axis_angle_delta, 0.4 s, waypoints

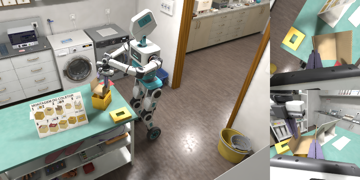R 587 44 266, 69 60 -40, 65 -76 -4, 2. L 562 175 238, 11 5 -99, 64 -77 3, 2. Base. Camera 1104 1589 1348, -41 -68 -61, -86 51 1

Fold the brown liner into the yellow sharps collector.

right position: -0.1 0.0 -2.0; rotation: 0.00 -0.99 -0.14 0.7; gripper: 0.0
left position: 0.0 -0.2 -2.0; rotation: 0.53 -0.47 -0.71 0.7; gripper: 0.0
base: 0.0 0.0 0.0
